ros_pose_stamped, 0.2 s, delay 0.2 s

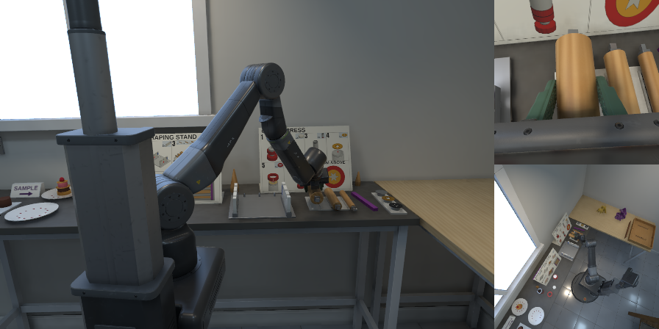R 607 -422 61, 70 -9 -71, 2 -99 14, 49. Base. Camera -648 -303 496, 96 12 -26, 12 -99 -2
pose: {position: {x: 0.6069, y: -0.4218, z: 0.0612}, orientation: {x: 0.924, y: 0.037, z: 0.376, w: 0.062}}
gripper: {position: 0.0492}
base: {forward: 0.0000, left: 0.0000, turn_left: 0.000}

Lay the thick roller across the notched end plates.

pose: {position: {x: 0.6241, y: -0.3971, z: 0.1228}, orientation: {x: 0.917, y: -0.093, z: 0.377, w: 0.087}}
gripper: {position: 0.0392}
base: {forward: 0.0001, left: 0.0000, turn_left: 0.000}
